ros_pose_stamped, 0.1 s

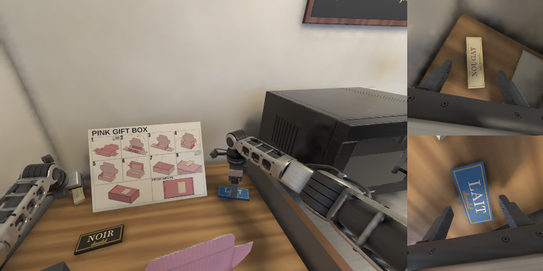R 582 -255 45, -2 -3 -100, 92 -39 0, 81. L 700 354 53, 59 13 -80, 21 -98 0, 80. Base. Camera 129 -21 522, 87 -21 -45, -23 -97 0
right_pose: {position: {x: 0.5817, y: -0.2554, z: 0.0452}, orientation: {x: 0.834, y: 0.552, z: -0.016, w: 0.008}}
right_gripper: {position: 0.0809}
left_pose: {position: {x: 0.6996, y: 0.3536, z: 0.0534}, orientation: {x: -0.944, y: -0.101, z: -0.314, w: 0.033}}
left_gripper: {position: 0.0799}
base: {forward: 0.0000, left: 0.0000, turn_left: 0.000}

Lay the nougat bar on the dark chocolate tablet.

right_pose: {position: {x: 0.5814, y: -0.2552, z: 0.0261}, orientation: {x: 0.832, y: 0.554, z: -0.015, w: 0.008}}
right_gripper: {position: 0.0794}
left_pose: {position: {x: 0.6998, y: 0.3534, z: 0.0321}, orientation: {x: -0.943, y: -0.101, z: -0.314, w: 0.033}}
left_gripper: {position: 0.0785}
base: {forward: -0.0001, left: -0.0001, turn_left: 0.000}
